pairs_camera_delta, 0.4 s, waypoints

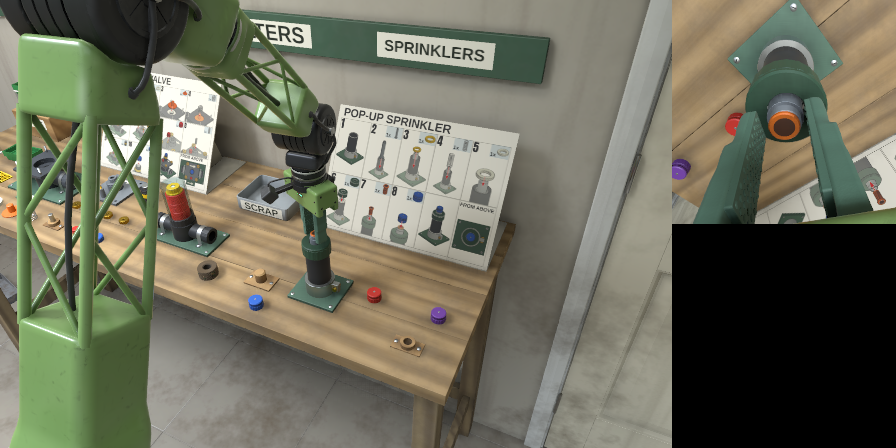R -41 26 1050, 6 80 60, -60 -45 66, 30. Base. Camera 799, -6 -80 -60

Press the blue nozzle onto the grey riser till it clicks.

position x=-2 y=-6 z=-5 rotation rx=-0.1 ry=+0.1 rz=+0.0 | base forward=+0 left=+0 turn_left=+0.0
